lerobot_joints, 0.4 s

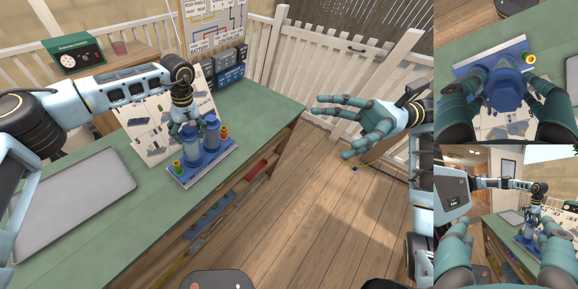R joints 16 42 18 99 -46 103 -148, 391 -264 1235, -9 99 -7, 99 9 6, 112, tips 19 -66 131, 19 66 131, -19 66 131, -19 -66 131. L joints 94 21 -95 75 -85 88 165, 540 80 1062, -1 0 -100, -37 93 0, 54, tips 19 35 131, 19 -36 131, -19 -37 131, -19 36 131. Torso joints 790. Base. Camera 132 -4 1486, 65 -2 -76, -3 -100 0
{"right_j1.pos": 16.2, "right_j2.pos": 41.8, "right_j3.pos": 18.2, "right_j4.pos": 99.4, "right_j5.pos": -45.9, "right_j6.pos": 103.4, "right_j7.pos": -148.3, "right_grip.pos": 100, "right_thumb_x.pos": 18.6, "right_thumb_y.pos": -65.9, "right_thumb_z.pos": 131.1, "right_index_x.pos": 18.6, "right_index_y.pos": 65.7, "right_index_z.pos": 131.2, "right_middle_x.pos": -18.6, "right_middle_y.pos": 65.7, "right_middle_z.pos": 131.2, "right_ring_x.pos": -18.6, "right_ring_y.pos": -65.7, "right_ring_z.pos": 131.2, "left_j1.pos": 94.2, "left_j2.pos": 21.3, "left_j3.pos": -95.1, "left_j4.pos": 75.0, "left_j5.pos": -84.7, "left_j6.pos": 87.6, "left_j7.pos": 164.9, "left_grip.pos": 49, "left_thumb_x.pos": 19.0, "left_thumb_y.pos": 34.7, "left_thumb_z.pos": 130.7, "left_index_x.pos": 18.6, "left_index_y.pos": -35.9, "left_index_z.pos": 131.1, "left_middle_x.pos": -18.6, "left_middle_y.pos": -37.0, "left_middle_z.pos": 131.3, "left_ring_x.pos": -18.6, "left_ring_y.pos": 35.8, "left_ring_z.pos": 131.2, "t1.pos": 789.7, "forward.pos": 0.0, "left.pos": 0.0, "turn_left.pos": 0.0}

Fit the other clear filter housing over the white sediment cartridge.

{"right_j1.pos": 16.2, "right_j2.pos": 41.8, "right_j3.pos": 18.2, "right_j4.pos": 99.4, "right_j5.pos": -45.9, "right_j6.pos": 103.4, "right_j7.pos": -148.3, "right_grip.pos": 100, "right_thumb_x.pos": 18.6, "right_thumb_y.pos": -65.8, "right_thumb_z.pos": 131.2, "right_index_x.pos": 18.6, "right_index_y.pos": 65.7, "right_index_z.pos": 131.2, "right_middle_x.pos": -18.6, "right_middle_y.pos": 65.7, "right_middle_z.pos": 131.2, "right_ring_x.pos": -18.6, "right_ring_y.pos": -65.7, "right_ring_z.pos": 131.2, "left_j1.pos": 93.8, "left_j2.pos": 21.8, "left_j3.pos": -95.2, "left_j4.pos": 75.7, "left_j5.pos": -85.2, "left_j6.pos": 86.6, "left_j7.pos": 165.1, "left_grip.pos": 36, "left_thumb_x.pos": 18.7, "left_thumb_y.pos": 23.7, "left_thumb_z.pos": 129.1, "left_index_x.pos": 18.6, "left_index_y.pos": -19.5, "left_index_z.pos": 128.3, "left_middle_x.pos": -18.6, "left_middle_y.pos": -18.8, "left_middle_z.pos": 128.5, "left_ring_x.pos": -18.6, "left_ring_y.pos": 17.6, "left_ring_z.pos": 128.4, "t1.pos": 789.7, "forward.pos": 0.1, "left.pos": -0.1, "turn_left.pos": 0.0}
